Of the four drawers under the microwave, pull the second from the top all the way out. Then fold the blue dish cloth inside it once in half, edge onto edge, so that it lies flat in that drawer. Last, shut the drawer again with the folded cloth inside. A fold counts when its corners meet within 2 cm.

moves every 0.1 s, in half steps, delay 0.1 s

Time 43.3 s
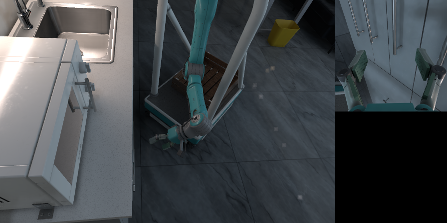C553 R511717364429570492430429493081

hold
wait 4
R498496502
hold
hold
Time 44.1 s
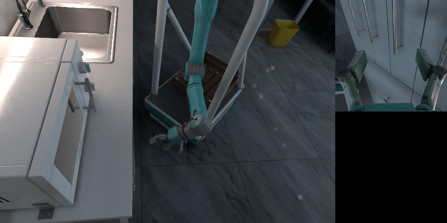C553 R511717363429570493430429493081

hold
hold
hold
hold
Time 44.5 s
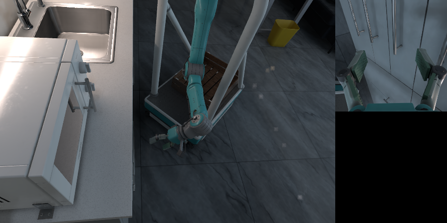C553 R511717363429570493430429493081

hold
hold
hold
hold
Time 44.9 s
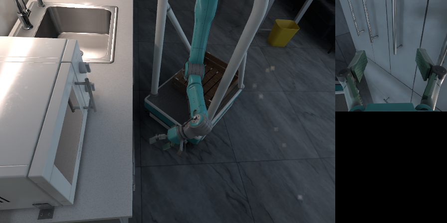C553 R511717363429570493430429493081

done
